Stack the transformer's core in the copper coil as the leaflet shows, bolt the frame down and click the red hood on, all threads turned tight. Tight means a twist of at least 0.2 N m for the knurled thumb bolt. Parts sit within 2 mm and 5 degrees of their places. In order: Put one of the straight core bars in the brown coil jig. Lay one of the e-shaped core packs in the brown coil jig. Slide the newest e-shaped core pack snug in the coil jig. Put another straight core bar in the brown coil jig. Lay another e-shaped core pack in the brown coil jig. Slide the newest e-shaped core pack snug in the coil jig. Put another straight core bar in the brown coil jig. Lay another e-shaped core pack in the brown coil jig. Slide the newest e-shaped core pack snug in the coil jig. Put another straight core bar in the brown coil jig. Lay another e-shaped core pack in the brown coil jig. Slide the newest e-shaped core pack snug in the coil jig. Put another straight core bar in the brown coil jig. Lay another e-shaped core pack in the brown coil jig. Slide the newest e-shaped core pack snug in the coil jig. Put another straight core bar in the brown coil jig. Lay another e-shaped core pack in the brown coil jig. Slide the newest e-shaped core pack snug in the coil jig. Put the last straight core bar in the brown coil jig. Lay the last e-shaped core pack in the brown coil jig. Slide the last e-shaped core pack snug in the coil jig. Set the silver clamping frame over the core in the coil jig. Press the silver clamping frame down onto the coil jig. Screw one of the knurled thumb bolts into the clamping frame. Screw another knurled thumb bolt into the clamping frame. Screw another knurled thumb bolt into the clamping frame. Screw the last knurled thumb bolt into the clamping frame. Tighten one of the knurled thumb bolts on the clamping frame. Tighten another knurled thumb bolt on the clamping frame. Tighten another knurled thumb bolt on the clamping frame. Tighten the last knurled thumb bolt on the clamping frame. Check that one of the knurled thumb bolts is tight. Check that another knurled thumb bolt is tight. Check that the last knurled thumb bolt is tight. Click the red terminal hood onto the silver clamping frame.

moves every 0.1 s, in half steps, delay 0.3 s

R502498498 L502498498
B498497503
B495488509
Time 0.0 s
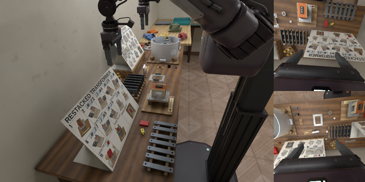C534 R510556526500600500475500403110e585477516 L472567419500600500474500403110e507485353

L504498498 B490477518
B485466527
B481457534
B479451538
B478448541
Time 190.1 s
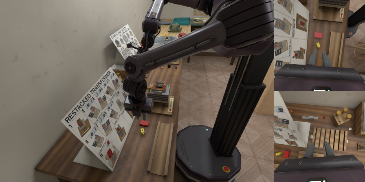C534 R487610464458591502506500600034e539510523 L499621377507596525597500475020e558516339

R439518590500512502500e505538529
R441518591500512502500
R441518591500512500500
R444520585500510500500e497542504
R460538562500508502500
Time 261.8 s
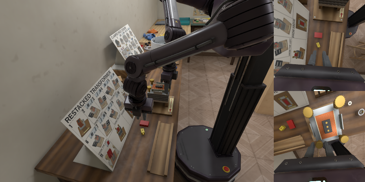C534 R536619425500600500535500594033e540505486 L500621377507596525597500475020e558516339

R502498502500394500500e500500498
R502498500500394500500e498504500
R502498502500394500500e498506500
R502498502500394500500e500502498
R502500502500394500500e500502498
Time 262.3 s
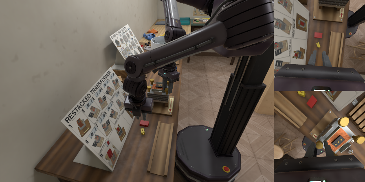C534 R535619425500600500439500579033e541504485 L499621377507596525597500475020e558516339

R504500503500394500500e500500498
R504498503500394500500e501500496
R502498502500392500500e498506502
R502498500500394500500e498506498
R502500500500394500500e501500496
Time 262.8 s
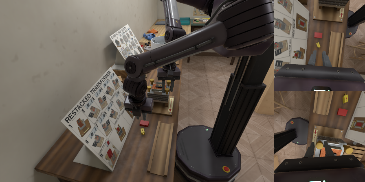C534 R536619425500600500401500490033e541504485 L499621377507596525597500474020e558516339

R502500502500394500500e500500500
R504498503500394498500
R502498502500402498500e509484485
R502498502500438500500
hold
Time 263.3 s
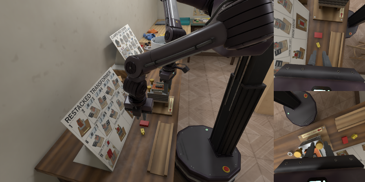C534 R536619425500600500456500410033e541504485 L499621377507596525597500475020e558516339

hold
R502498502500500500500
hold
R502498500500500500467
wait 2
R504500503
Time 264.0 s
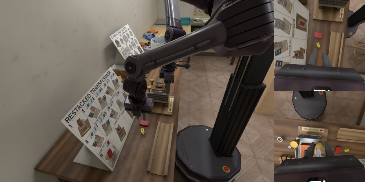C534 R535619425500600500493500400033e542501483 L499621377507597525597500475020e558516339

hold
hold
R504498501498508500500
R504498501498544500500
R504498501500582500500
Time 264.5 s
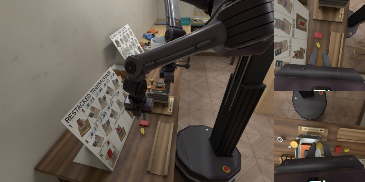C534 R535619425500600501492501400024e542501483 L499621378507597525597500475020e558516339

R504500501500598500500
R504500501500602500500
R504500503500602500500
R504498503500602500500
R504498503500604500500
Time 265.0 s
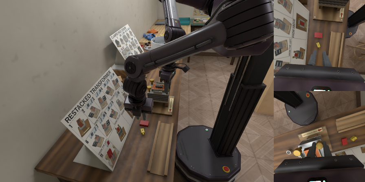C534 R535619425500600500445500417023e540506486 L499621377507597525597500475020e558516339

R504498503500604500500
R504498503500602500500
R504498503500600500500
R504498503500602500500
R504498503500602500500e500508498
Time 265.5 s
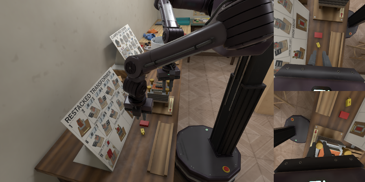C534 R535619425500600500400500500023e537515491 L499621377507596525597500475020e558516339

R504498503500602500500
R504498501500602500500e501500494
R504498501500602500500
R504498501500604500500e501498494
R504498501500604500500
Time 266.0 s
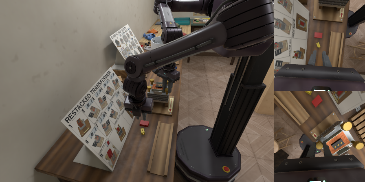C534 R535619425500600500443500582023e536521493 L499621377507596525597500475020e559516339

R504498501500602500500e501500496
R504498501500604500500e501498496
R504498501500604500500e501498496
R502498502500604500500e500502498
R501498504500604500500e500502500
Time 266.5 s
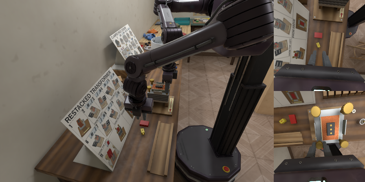C534 R535619425500600500535500594024e536521493 L499621377507597525597500474020e559516339

R501500504500604500500e500504500
R503500505500606500500e501502496
R504500503500604500500e501504496
R504500503500604500500e501502494
R504498503500604500500e501504496
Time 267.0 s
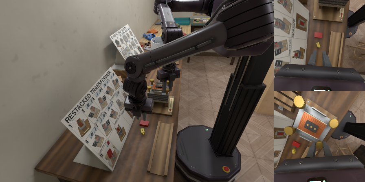C534 R535619425500600500597500524024e536521493 L499621377507596525597500475020e559516339

R504498503500600500500e500502498
R504498503500580500500
R504498501500558500500
R502498500498538500500
R504498501498524500500
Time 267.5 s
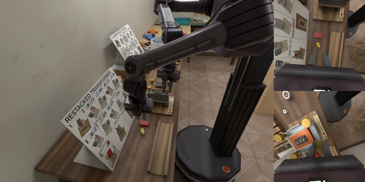C534 R535619425500600500576500434024e536521493 L499621377507596525597500475020e559516339

R504498501500512500500
R504498501500506500500
hold
hold
R502498500500500500510
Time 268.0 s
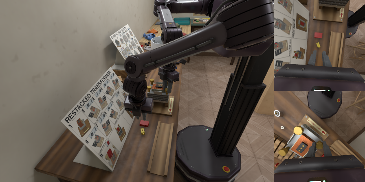C534 R535619425500600500551500414024e535523494 L499621377507597525597500475020e559516339

hold
hold
hold
R502500502
hold
hold
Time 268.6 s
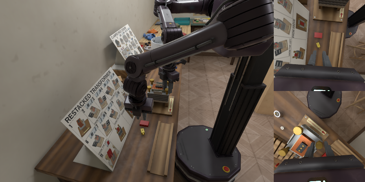C534 R536619425500600500550500413034e535523494 L500621377507596525597500475020e559516339

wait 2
R504484503500456500500e503472494
R504470503500412500500e505452495
R503464507500396500500e504452501
R504468511500396500500e506452503
R509480530500396500500e507452516
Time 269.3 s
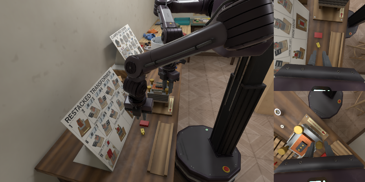C534 R536618425500600500561500421034e536521493 L499621377507597525597500475020e559516339

R514490547500396500500
R516494556500396500500
R518498558500394500500
R516502556500394500500e511464530
R515504550500396500500e512464523
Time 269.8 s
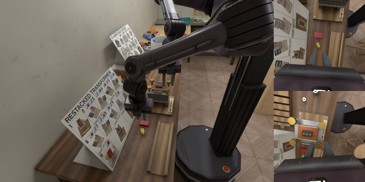C534 R537612431500600500600500508034e537508497 L499621377507596525597500475020e558516339

R512512533500396500500e509474506
R507522518500396500500e504488487
R503528507500394500500e505490474
R502526502500394500500e506490469
R502514502500396500500e509484471
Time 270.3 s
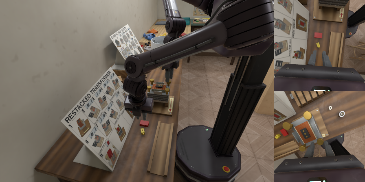C534 R540613444500600500547500588034e540499504 L500621378507597525597500475020e558516339

R502502502500396500500e513476474
R504498503500396500500
R504498503500394500500
R502500500498394500500e506490487
R502500500498396500500e503496494
